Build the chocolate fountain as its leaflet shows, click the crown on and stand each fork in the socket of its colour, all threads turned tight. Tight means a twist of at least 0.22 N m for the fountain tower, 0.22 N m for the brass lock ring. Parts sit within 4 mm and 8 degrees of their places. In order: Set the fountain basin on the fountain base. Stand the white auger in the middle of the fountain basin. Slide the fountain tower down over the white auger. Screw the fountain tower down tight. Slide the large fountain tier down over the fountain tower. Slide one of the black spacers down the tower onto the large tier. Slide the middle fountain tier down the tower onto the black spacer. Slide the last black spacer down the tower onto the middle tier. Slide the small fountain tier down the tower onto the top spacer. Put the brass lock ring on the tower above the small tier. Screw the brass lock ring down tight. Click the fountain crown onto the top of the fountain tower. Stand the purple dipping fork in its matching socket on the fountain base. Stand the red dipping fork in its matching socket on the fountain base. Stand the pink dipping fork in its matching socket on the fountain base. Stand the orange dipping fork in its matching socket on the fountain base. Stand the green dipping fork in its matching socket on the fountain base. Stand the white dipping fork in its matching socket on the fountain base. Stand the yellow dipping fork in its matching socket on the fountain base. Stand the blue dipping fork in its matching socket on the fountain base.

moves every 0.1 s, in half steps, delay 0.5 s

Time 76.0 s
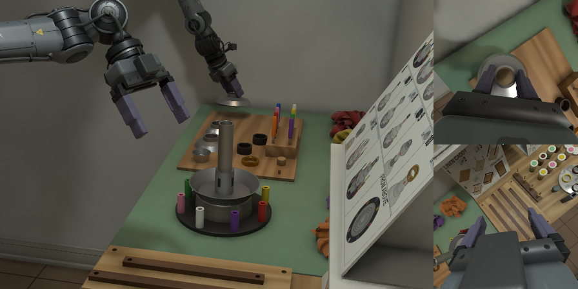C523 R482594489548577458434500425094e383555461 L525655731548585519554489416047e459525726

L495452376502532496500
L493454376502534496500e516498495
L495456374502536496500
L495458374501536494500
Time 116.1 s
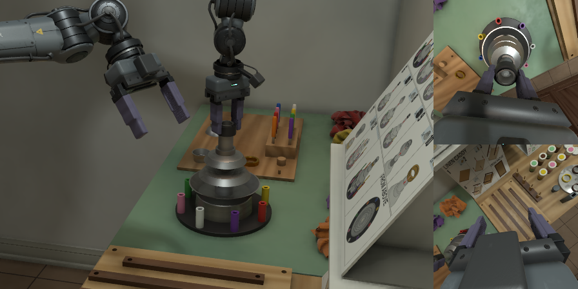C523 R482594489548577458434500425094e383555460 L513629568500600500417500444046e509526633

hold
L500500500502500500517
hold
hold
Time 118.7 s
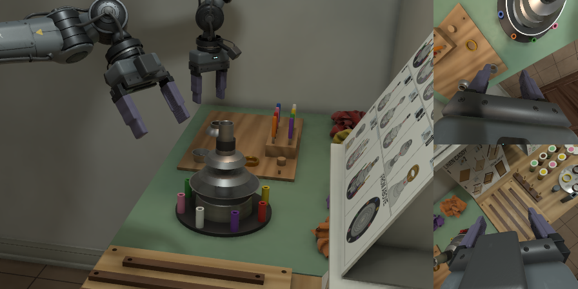C523 R482594489549577458434500424094e383556461 L501623617500600500417500444063e504519685

L512548613e433508564
L516552611e438512551
L517554609e451510536
L521560607500500498500e470508521
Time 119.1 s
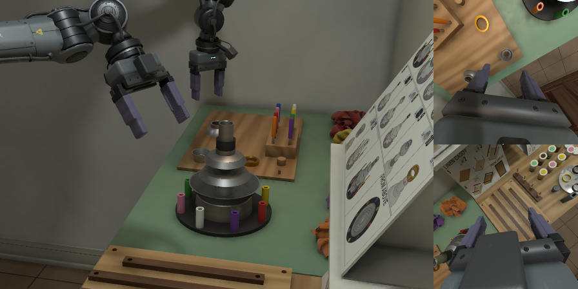C523 R482594489549577458434500424094e383555461 L501631643500600500417500444066e489519706

L525562600e483514510
L524560588e490528501
L522558572e497530494
L516548545
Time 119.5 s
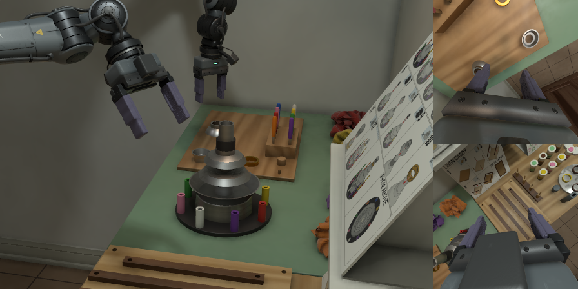C523 R482594489548577458434500425094e383555461 L503642669499600500417500444066e476521717

L510532523
L503516510
hold
L500500500
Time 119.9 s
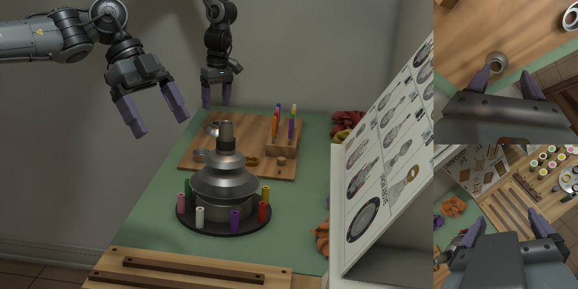C523 R482594489548577458434500425094e383555461 L508654688500600500417500444066e474525718

hold
hold
L498514500
L496528500
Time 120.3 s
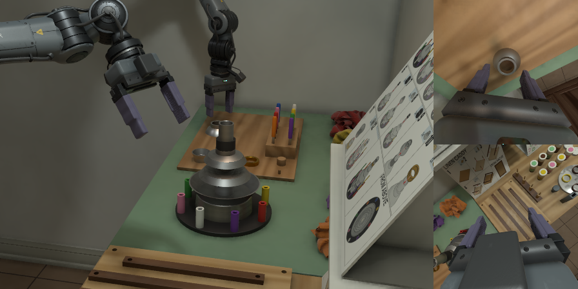C523 R482594489548577458434500425094e383556461 L510662695500600500417500444066e475529716

L496534498
L496536498
L498530500
L500522500
L500512500
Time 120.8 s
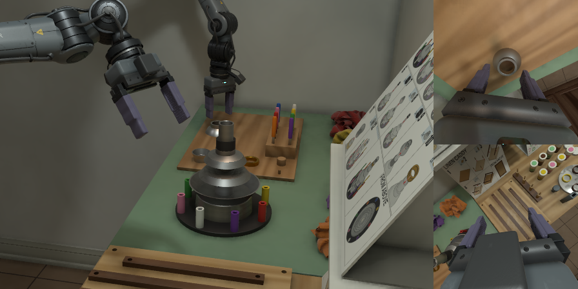C523 R482594489548577458434500425094e383556461 L510665695500600500417500444066e476531714

hold
hold
L500498500500500500460
L502500500500502500460
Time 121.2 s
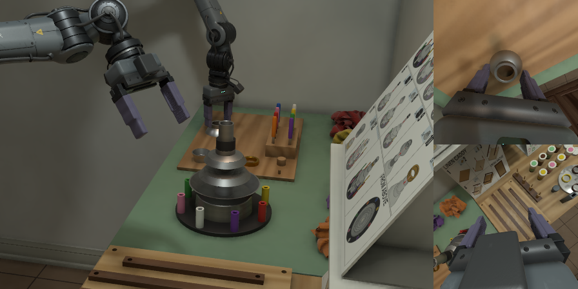C523 R482594489548577458434500425094e383556461 L509672695500600500417500444066e478535711

L502500500500500500460
L500500500500500500460
L498500502500500500460
L498500502500500500490
L500500500500500500490
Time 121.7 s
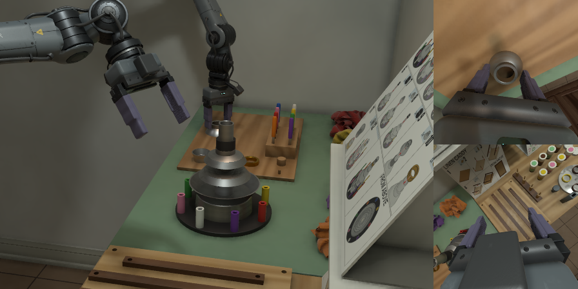C523 R482594489548577458434500425094e383556461 L509672695500600500417500444066e478536711

L500500500500500500490
hold
hold
hold
